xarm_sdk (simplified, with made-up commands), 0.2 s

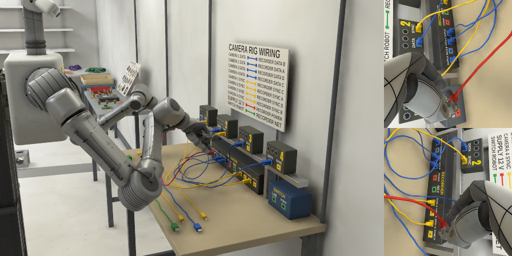R 623 -148 176, 48 -43 -77, 66 75 -1, 0, tips 17 41 134, 17 64 135, 7 49 67, -11 47 60. L 628 313 149, 46 45 -76, -63 77 8, 1, tips 16 -37 133, 17 -61 135, 7 -48 68, -11 -47 60. Base. Camera 57 -1441 652, 35 90 -27, 93 -36 0
right.set_servo_cartesian([622.6, -148.0, 176.2, -179.1, 40.0, 139.5])
right.set_gripper_position(0)
right.move_thumb(16.9, 40.6, 133.9)
right.move_index(16.9, 63.8, 135.2)
right.move_middle(6.7, 48.6, 67.3)
right.move_ring(-10.9, 46.8, 60.3)
left.set_servo_cartesian([627.6, 312.5, 148.8, 173.7, 39.7, -145.0])
left.set_gripper_position(7)
left.move_thumb(16.4, -37.3, 133.3)
left.move_index(17.3, -60.6, 135.2)
left.move_middle(7.3, -48.3, 67.8)
left.move_ring(-10.8, -46.9, 60.2)
base.move(0.0, 0.0, 0.0)

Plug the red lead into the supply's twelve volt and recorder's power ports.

right.set_servo_cartesian([641.0, -95.0, 178.2, -180.0, 40.0, 147.4])
right.set_gripper_position(4)
right.move_thumb(20.9, 75.6, 116.9)
right.move_index(24.5, 27.9, 116.2)
right.move_middle(6.6, 48.7, 67.3)
right.move_ring(-10.9, 46.9, 60.3)
left.set_servo_cartesian([646.0, 318.7, 150.6, 174.6, 39.8, -153.0])
left.set_gripper_position(0)
left.move_thumb(20.4, -71.2, 117.4)
left.move_index(24.5, -26.9, 116.3)
left.move_middle(7.2, -48.2, 67.6)
